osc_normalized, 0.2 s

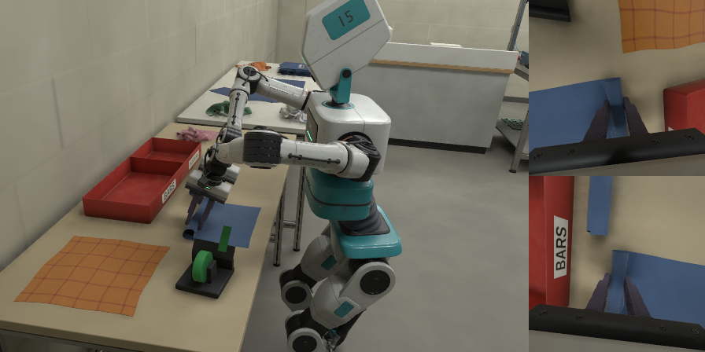R 477 -41 29, 32 -6 -95, -92 19 -33, 31. L 506 96 29, 32 -7 -94, 92 -20 33, 31. Base. Camera 386 1333 770, -7 -91 -42, -100 5 5

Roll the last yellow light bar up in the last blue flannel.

[-0.004, 0.005, 0.004, -0.045, -0.184, 0.000, 0.56, -0.002, 0.000, 0.004, -0.045, -0.170, 0.000, 0.56, 0.000, 0.000, 0.000]
